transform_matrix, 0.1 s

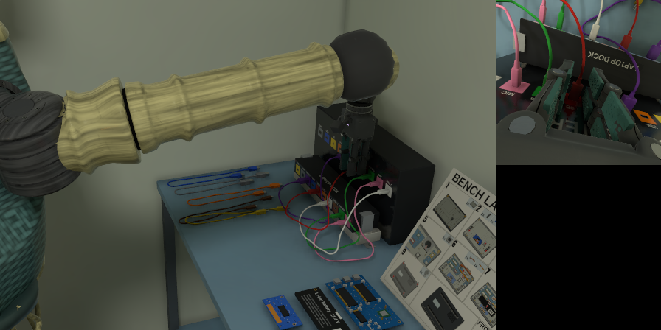R 874 -418 155, 0 0 -100, 61 79 0, 25. Base. Camera -470 -927 862, 76 47 -45, 53 -85 2
matrix: -0.790 0.613 0.000 0.874 0.613 0.790 0.003 -0.418 0.002 0.002 -1.000 0.155; gripper: 0.025
base: 0.000 0.000 0.000

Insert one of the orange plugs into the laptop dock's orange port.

matrix: -0.789 0.615 0.000 0.875 0.615 0.789 0.002 -0.418 0.002 0.001 -1.000 0.167
